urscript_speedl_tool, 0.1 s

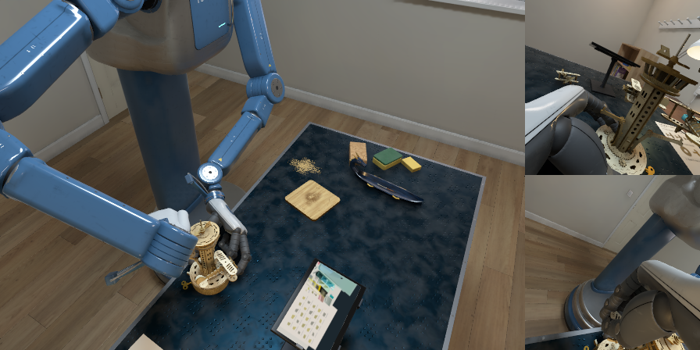R -251 774 553, -4 99 16, -40 -16 90, 0, tips 22 57 176, 34 73 179, 9 75 177, -14 61 79, -31 60 73. L -146 892 606, -32 49 -81, -91 9 41, 86, tips 22 -4 177, 34 -95 178, 9 -127 178, -14 -61 80, -31 -59 73. Camera 932, -1 67 74, 100 1 0

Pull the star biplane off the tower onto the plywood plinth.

speedl(in_tool([0.033, 0.016, -0.031, 0.00, 0.00, 0.00]), a=5) # right
rq_move(255) # right
set_thumb([0.000, 0.000, 0.000]) # right
set_index([0.000, 0.000, 0.000]) # right
set_middle([0.000, 0.000, 0.000]) # right
set_ring([0.000, 0.000, 0.000]) # right
set_little([0.000, 0.000, 0.000]) # right
speedl(in_tool([0.000, 0.000, 0.000, 0.00, 0.00, 0.00]), a=5) # left
rq_move(122) # left
set_thumb([0.000, 0.000, 0.000]) # left
set_index([0.000, 0.000, 0.000]) # left
set_middle([0.000, 0.000, 0.000]) # left
set_ring([0.000, 0.000, 0.000]) # left
set_little([0.000, 0.000, 0.000]) # left
